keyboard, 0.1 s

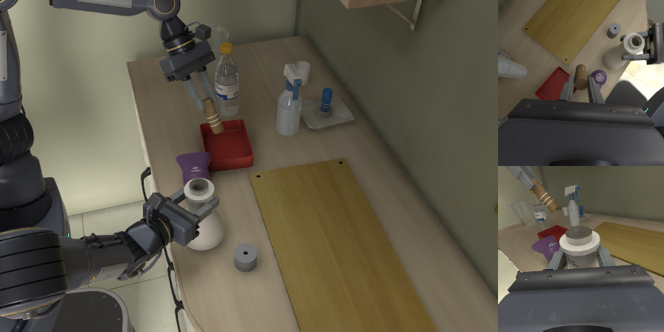R -86 798 698, 58 17 80, 81 0 -59, 53. L -86 694 888, 39 85 -36, -68 0 -73, 26. Base. Camera 918, 1 71 70, 100 -2 0

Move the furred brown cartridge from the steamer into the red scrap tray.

R> x10 L> d1 f13 w17 k2 q2 l3 x26
